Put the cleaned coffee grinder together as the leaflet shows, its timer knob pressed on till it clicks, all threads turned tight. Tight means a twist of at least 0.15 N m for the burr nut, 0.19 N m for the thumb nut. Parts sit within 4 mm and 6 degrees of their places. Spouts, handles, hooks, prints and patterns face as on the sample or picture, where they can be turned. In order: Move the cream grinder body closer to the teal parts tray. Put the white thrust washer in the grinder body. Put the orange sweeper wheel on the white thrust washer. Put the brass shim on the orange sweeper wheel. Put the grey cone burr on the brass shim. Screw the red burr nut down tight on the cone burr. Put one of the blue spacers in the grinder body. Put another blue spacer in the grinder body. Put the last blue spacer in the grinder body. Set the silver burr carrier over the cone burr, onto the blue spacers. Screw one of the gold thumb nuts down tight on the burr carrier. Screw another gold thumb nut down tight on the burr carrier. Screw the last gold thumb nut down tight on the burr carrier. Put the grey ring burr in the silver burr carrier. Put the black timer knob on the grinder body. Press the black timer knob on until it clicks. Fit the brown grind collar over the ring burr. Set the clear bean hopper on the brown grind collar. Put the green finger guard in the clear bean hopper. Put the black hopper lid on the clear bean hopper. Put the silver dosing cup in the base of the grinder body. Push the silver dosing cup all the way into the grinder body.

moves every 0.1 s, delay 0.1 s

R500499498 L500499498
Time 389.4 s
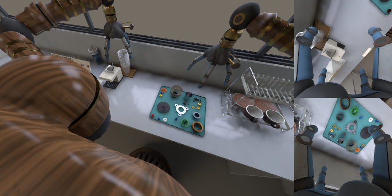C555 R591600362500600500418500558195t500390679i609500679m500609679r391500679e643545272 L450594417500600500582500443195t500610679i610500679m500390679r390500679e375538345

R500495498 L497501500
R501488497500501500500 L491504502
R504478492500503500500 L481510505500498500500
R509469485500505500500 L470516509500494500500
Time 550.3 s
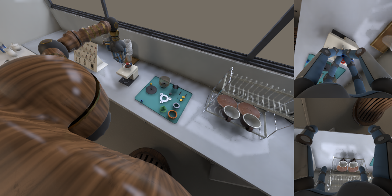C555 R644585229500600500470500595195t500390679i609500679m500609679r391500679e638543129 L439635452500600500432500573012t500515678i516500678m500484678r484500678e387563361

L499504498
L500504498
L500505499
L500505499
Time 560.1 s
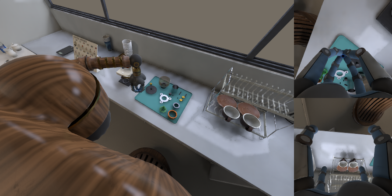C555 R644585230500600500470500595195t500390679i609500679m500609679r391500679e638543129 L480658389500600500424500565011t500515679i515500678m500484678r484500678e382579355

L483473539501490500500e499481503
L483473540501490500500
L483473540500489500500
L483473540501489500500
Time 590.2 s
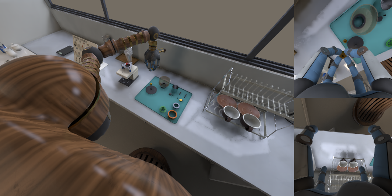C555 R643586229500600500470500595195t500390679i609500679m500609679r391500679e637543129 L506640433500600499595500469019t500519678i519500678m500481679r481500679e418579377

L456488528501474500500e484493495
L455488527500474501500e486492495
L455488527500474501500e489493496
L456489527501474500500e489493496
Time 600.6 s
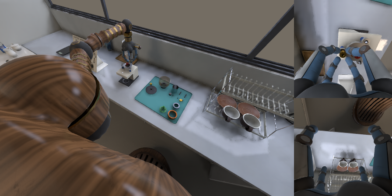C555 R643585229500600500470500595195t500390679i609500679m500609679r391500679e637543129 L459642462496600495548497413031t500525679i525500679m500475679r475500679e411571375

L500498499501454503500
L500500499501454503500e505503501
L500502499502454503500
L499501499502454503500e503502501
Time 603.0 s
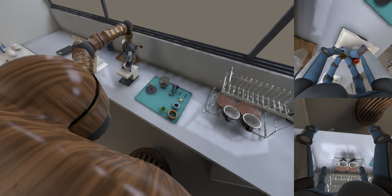C555 R643585229500600500470500595195t500390679i609500679m500609679r391500679e637543129 L459643462495600493549496413019t500519678i519500679m500481678r481500679e412571375

L500498498497546496500
L500498498497546497500e506498503
L500499498497546497500t500488493m502517491
L500498498497546497500e505496502
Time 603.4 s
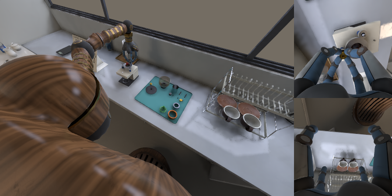C555 R643585229500600500470500595195t500390679i609500679m500609679r391500679e637543129 L459644462495600493480492402019t500519679i519500679m500481678r481500679e412571375

L500498498498546496500
L500499498498547496500
L500498498497547497500e506498503
L500498498497546497500
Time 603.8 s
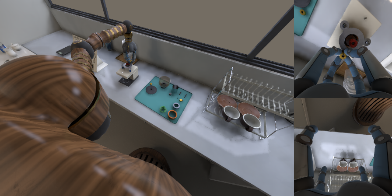C555 R643585229500600500470500595195t500390679i609500679m500609679r391500679e638543129 L460643462496600493420492441019t500519679i519500679m500481678r481500678e412570375

L500498499498546497500e504497502
L500498498498546497500
L500498498498546497500
L500498499497546497500e506498502
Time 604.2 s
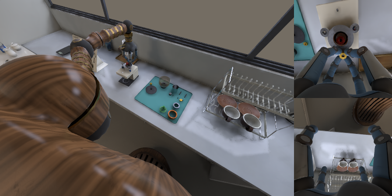C555 R643585229500600500470500595195t500390679i609500679m500609679r391500679e637543129 L459643462495600493400496508019t500520679i519501679m501481678r481500678e412569375

L500498499497546497500
L500498498498546497500
L500498498498547496500e503498502
L500498498498547496500
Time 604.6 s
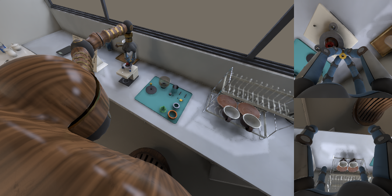C555 R643585229500600500470500595195t500390679i609500679m500609679r391500679e637543129 L459644462496600492430502572019t500519678i520501680m502481678r482500678e412569376

L500498498498546497500i479499487m500516491r516500491
L500499498498546497500e505498503
L500499498498546497500t500490494i483499490m500513493r513500493
L500498498498546497500t500496498i493500497m500505498r505500498
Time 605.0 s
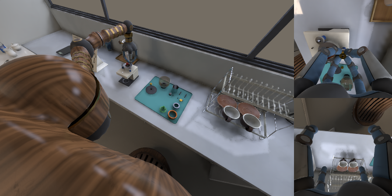C555 R643586229500600500470500595195t500390679i609500679m500609679r391500679e637543129 L460644462495600493494507600019t500519678i520501679m502481678r482500678e412569376

L500498499498546496500t500501500i501500500m500499500r499500500e503499501
L500499499498534497500t500501500i501500500r499500500
L500499498499515499500t500502500i501500499m500499499r498500499
Lt500502500i502500500m500499500
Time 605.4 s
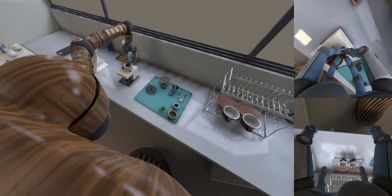C555 R643586229500600500470500595195t500390679i609500679m500609679r391500679e637543129 L460644462496600492542509590023t500521678i522501680m501479679r480500678e413568376

Lt500503500i502500500m500497500r497500500
L499499499i502501500
L499498499501487501500t500501500m501497500
L499497499502468503500m501497500
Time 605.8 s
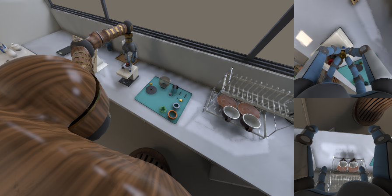C555 R643586229500600500470500595195t500390679i609500679m500609679r391500679e637543129 L460644462495600492535509593028t500524678i524501680m501477678r477500678e413569376

L499496499502457503500i501499499m500498500e503498502
L500495499502454503500m499499500r499500500e502497500
L499495499502454504500e504498502
L500497498502454504500e503499501
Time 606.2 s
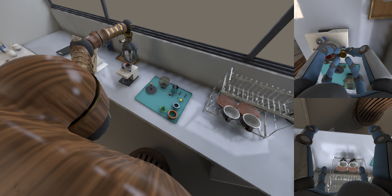C555 R644586229500600500470500595195t500390679i609500679m500609679r391500679e637543129 L459642462495600492467506594029t500524679i525500679m501475678r476500678e413567376

L500499498502453504500t500501500m499500500
L500498499502453503500
L500500499502454503500e503500501
L499500499502454504500
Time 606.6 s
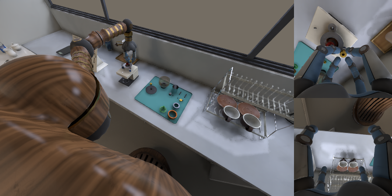C555 R643585229500600500470500595195t500390679i609500679m500609679r391500679e637543129 L460642462496600492413500549030t500525679i525500679m500475678r476500678e412568376

L499498499502454504500
L500499499502454504500e504501501
L500499499503454503500
L500499499503454503500i499500500
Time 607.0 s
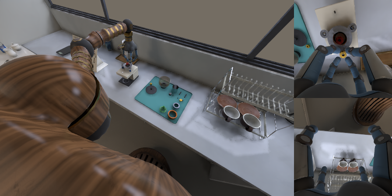C555 R643585229500600500470500595195t500390679i609500679m500609679r391500679e637543129 L459642462495600493402494480030t500525679i525500679m500475678r476500678e412568376

L499499498502454503500e504501503
L500499499502454504500
L500499499502454504500
L500499498502454503500e502501500
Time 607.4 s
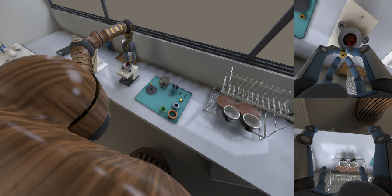C555 R643585229500600500470500595195t500390679i609500679m500609679r391500679e637543129 L460642462495600492440491420030t500525679i524500679m500475678r476500678e413569376

L499499499502454503500
L499499499502454503500
L500499498502453503500e503501502
L500498499502453504500
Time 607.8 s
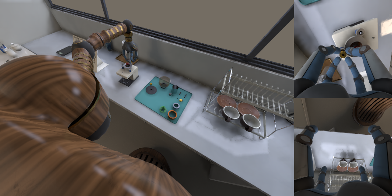C555 R643586229500600500470500595195t500390679i609500679m500609679r391500679e637543129 L460642462496600492508493401030t500525679i524500679m500475678r476500678e413570376

L499499499502454504500
L500499499503454503500e502502501
L500499499503454503500
L499499498502454504500e503500501
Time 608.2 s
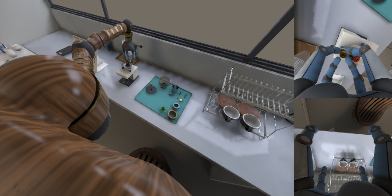C555 R643586229500600500470500595195t500390679i609500679m500609679r391500679e637544129 L460642462495600493572498430030t500525679i524500679m500475678r476500678e413571376

L499501498502454504500
L500501499503454503500
L500502499503454503500e503503502
L499502499502454503500i499500500
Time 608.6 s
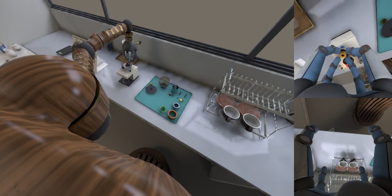C555 R643585229500600500470500595195t500390679i609500679m500609679r391500679e637543129 L459643462495600492600504495030t500525679i524500679m500475678r476500678e413572376

L500501499502454503500t500496500i495500500m500504500r503500500
L500501498502454504500e503503500
L500500498502463503500t500496500i495500500m500504500r504500501
L500499499501481501500t500496500i500499499m500504500r504500500
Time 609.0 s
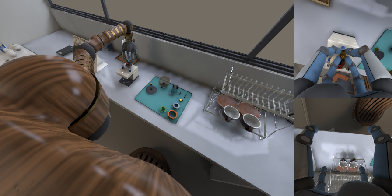C555 R643585229500600500470500595195t500390679i609500679m500609679r391500679e637543129 L460644462495600492582508557023t500521679i521501680m500478679r479500679e413573375

Lt500496500i500499499m500499500r504500500
Lt500499500i497499499m500501499r501500499
Lt500496497i489500496m500509496r508501496
L499500498500509500500t500491495i483500492m500516492r514501492
L499499498499528498500t500490494i482500490m500517491r516500491e502498501
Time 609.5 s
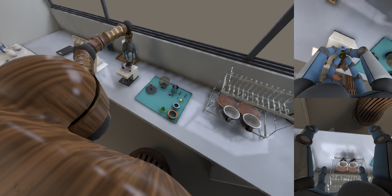C555 R643585229500600500470500595195t500390679i609500679m500609679r391500679e637543129 L460644462496600492580508559020t500519678i520500679m500479679r481500679e413574375

L500499498498542497500t500492495i486500492m500513493r513499493
L500499498498546497500t500491495i484500492m500514493r514499493e503496502
L500498498498546496500t500489494i482500490m500517491r517499490
L499499498498546496500t500488494i481500490m501518490r518499490
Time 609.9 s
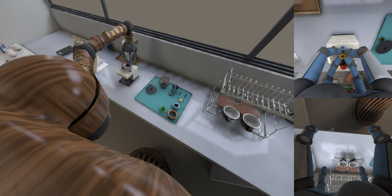C555 R643586229500600500470500595195t500390679i609500679m500609679r391500679e637543129 L459644462495600493600505501019t500519678i520500679m500480678r481500678e412572375

L499499498498547496500e502496502
L499498497497547497500
L499499498497546497500
L499499498497546496500e504499502
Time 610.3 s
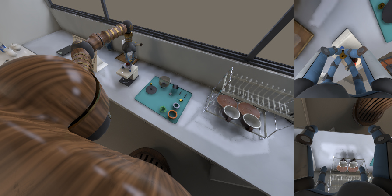C555 R643585229500600500470500595195t500390679i609500679m500609679r391500679e637543129 L459643462495600493576499434019t500519678i520501679m500481678r481500678e412571375

L499499498498546496500
L499499498498546497500
L499499498497546497500e505496502
L499499498497546497500
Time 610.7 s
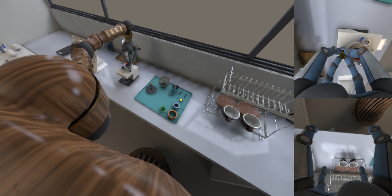C555 R643585229500600500470500595195t500390679i609500679m500609679r391500679e637543129 L459644462495600493514494401018t500519678i520501679m500481678r481500678e412570375

L499499498497547497500
L499499498497547496500e504500501
L499499498498546496500
L499499498498546497500t500488492i481501489m500516491e504499502
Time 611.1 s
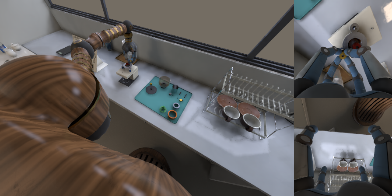C555 R643586229500600500470500595195t500390679i609500679m500609679r391500679e637543128 L459644462496600493445492417019t500519679i520501679m500481678r481500678e411570375

L499499498498546497500
L499499498497546497500e506498503
L499498498497546497500
L499498498498546497500
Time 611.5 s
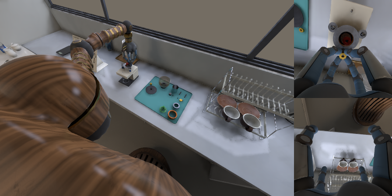C555 R643585229500600500470500595195t500390679i609500679m500609679r391500679e637543129 L459644462496600493404494474019t500519678i520501679m500481677r482500678e412569375

L499499498498546497500e504498502
L499499499498547497500
L499498499498547497500
L499498499498546497500e505497503
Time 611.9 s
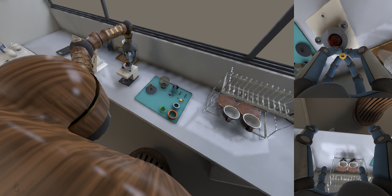C555 R643585229500600500470500595195t500390679i609500679m500609679r391500679e637543129 L459644462496600493410500544018t500519678i520501679m501481678r482500678e412569376

L499499499498546497500
L499499499498546497500
L499498499498546497500e504498501
L499499498498546497500
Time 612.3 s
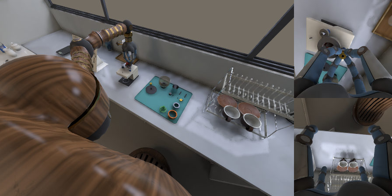C555 R643585229500600500470500595195t500390679i609500679m500609679r391500679e637543129 L459643462496600492453505588019t500519677i520501679m501480678r482499678e412568376

L499499498498547497500t500494497i490500495m500509496r509500496
L500498498498547497500t500500501i500500501m500501500r501500500e504499502
L500499498498540497500t500501500i501500500m500499500r499500500
L499499499499522498500t500501499i501500499m500499499r499500499
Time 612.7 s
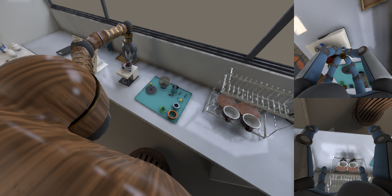C555 R643586229500600500470500595195t500390679i609500679m500609679r391500679e637543129 L459644462495600492531509595021t500520679i521501680m501479679r481500679e412568376

Lt500502499i502500499m500498499r498499499
hold
Lm501498500
L500499498501494501500m502497500
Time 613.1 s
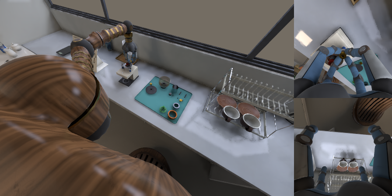C555 R643586229500600500470500595195t500390679i609500679m500609679r391500679e637543129 L459644462496600492542509590024t500522678i523501679m500479677r478499678e413569376

L499497498502477502500t500499500e501499501
L499496498502461503500m501497501
L499496498502454503500t500501500i502500500m500500501r499500500e502499501
L499496499502453503500r499501500e504497503
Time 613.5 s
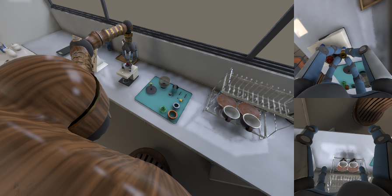C555 R643585229500600500470500595195t500390679i609500679m500609679r391500679e637543129 L459643462495600493501508600027t500522678i523501679m501476678r478499678e412568376

L499496499502454504500m499501500e504497502
L500497499502454504500t500499500e504501501
L500498499502454503500t500499500
L500500499502454503500t500500501e504501502
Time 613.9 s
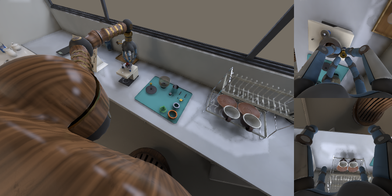C555 R643585229500600500470500595195t500390679i609500679m500609679r391500679e637543129 L459642462495600492434503575026t500522678i525501679m501476678r477500678e412568376

L500500498502454504500t500502501i500499500r499500501
L500498499502454504500m500499501
L500499499502454503500e503500501
L500500499502454503500
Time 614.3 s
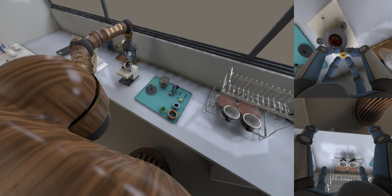C555 R643585229500600500470500595195t500390679i609500679m500609679r391500679e637543129 L459642462495600492401497514029t500524679i525500679m500476679r476500679e412568376

L499499499502453504500
L499499498502453504500e503502501
L500499498503454504500
L500499499503454503500e501501500
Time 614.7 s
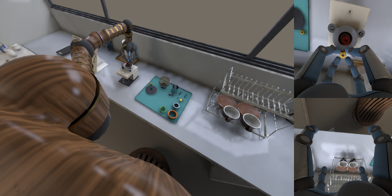C555 R643586229500600500470500595195t500390679i609500679m500609679r391500679e637543129 L459642462495600492417492445029t500524679i525500679m500475679r476500679e412569376

L500499499502454503500t500501500
L499498499502454503500
L500499499502454503500e502501500
L499499499502454504500
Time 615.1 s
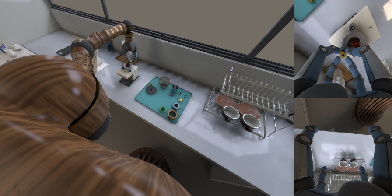C555 R643586229500600500470500595195t500390679i609500679m500609679r391500679e637544129 L459643462496600493474492404030t500525679i525500679m500475679r476500679e412570376

L499499499502454504500e504500502
L500499498502454503500
L499498498502454503500
L499499499502454504500e504502501
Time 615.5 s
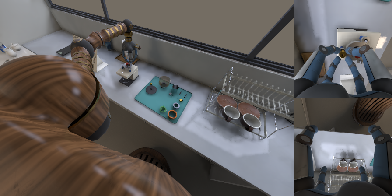C555 R643585229500600500470500595195t500390679i609500679m500609679r391500679e637543129 L459642462496600492544495410030t500525679i525500679m500475679r476500679e412570376

L500500499503453504500
L501500499503453503500e502501501
L500501499502454503500
L499501499502454503500
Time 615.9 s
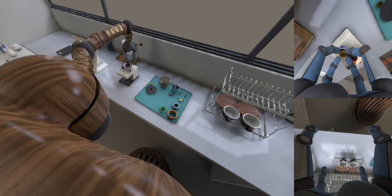C555 R643586229500600500470500595195t500390679i609500679m500609679r391500679e637543129 L459643462495600492592501462030t500525679i525500679m500475679r476500679e413571376

L500502498502454504500e503503500
L499502498502454504500t500496500i495500500m500505500r505500500
L499501499503454504500t500495500e502501501
L499501499503457503500t500495500i494500500m500506500r506500500
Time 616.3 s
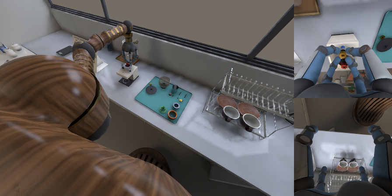C555 R643586229500600500470500595195t500390679i609500679m500609679r391500679e637544129 L459644462495600492595507532026t500523679i523500679m500477679r478500679e413573376

L500499499502474502500t500501500i499500500m500506500r506500500
Lt500498499i496500498m499504498r505501498
L500499499500499500500t500492496i488499494m499510494r511501494
Lt500487494i482499490m499517489r517501489
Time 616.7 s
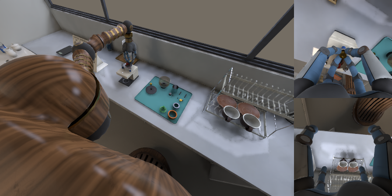C555 R643586229500600500470500595195t500390679i609500679m500609679r391500679e637543129 L459644462495600493579508560021t500522679i521501680m501481680r480500680e412573376

L500499499500503500500t500490495i485499492m499514492r514500491
L499499499499520498500i486500492
L499498499498538497500r514500492e503495502
L499498499498545497500t500490495i485500492m500515491r516500491
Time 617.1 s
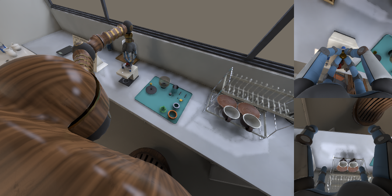C555 R643585229500600500470500595195t500390679i609500679m500609679r391500679e637543129 L459644462496600492590507542019t500520679i519500679m500482679r481500679e412572375

L499498499498546497500t500489494i483500491m500517490r518500490
L499498499498547496500t500488493i482500490m501518489r520500489e503497502
L499498499498547496500
L499498499498546496500t500487493m501517490
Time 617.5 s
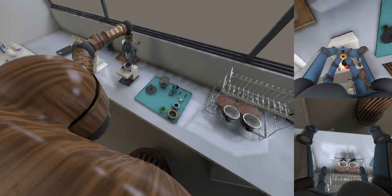C555 R643585229500600500470500595195t500390679i609500679m500609679r391500679e637543129 L459644462495600493596502472019t500520679i519500678m500482678r481500679e412571375

L499498499498546497500i482500490r519499489e504499502
L500499499498547497500t500488493i484500491m500515492r517498490
L500498499498547496500t500487493i482500490m500516491r519498489e504496503
L499498499497546496500
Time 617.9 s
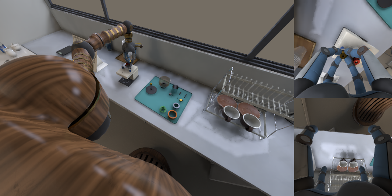C555 R643585229500600500470500595195t500390679i609500679m500609679r391500679e637543129 L459644462495600493554496416019t500520679i519500678m500482678r481500679e412570375

L499498499498546497500
L499498499498546497500e505497503
L499498499498546497500
L499498499498546497500
